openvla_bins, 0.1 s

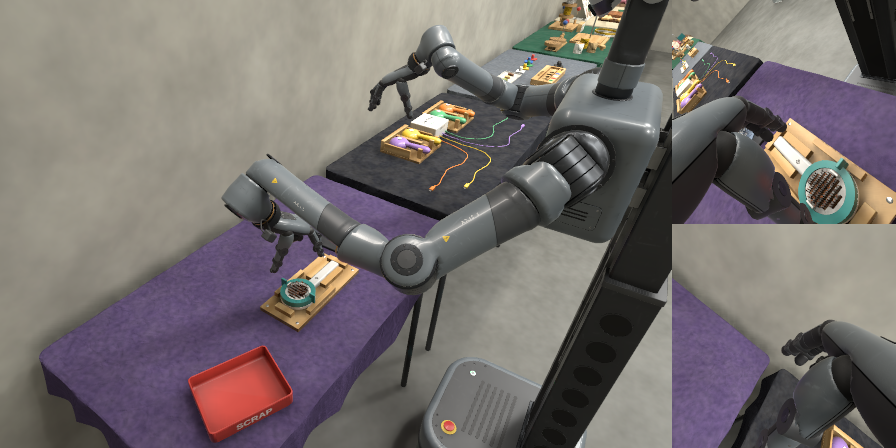R 158 -327 1303, -2 81 58, -85 -32 42, 96, tips 17 -13 122, 29 106 123, 6 107 125, -18 107 121. L -90 79 1052, -2 81 59, -81 33 -48, 96, tips 17 13 122, 29 -105 124, 6 -106 125, -13 -40 67. Camera 825, 2 -81 -58

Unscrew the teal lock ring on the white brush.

128 128 128 128 128 128 255 128 128 128 128 128 128 128 128 128 128 128 128 127 134 132 128 128 128 247 128 127 128 128 129 128 128 127 128 128 128 128
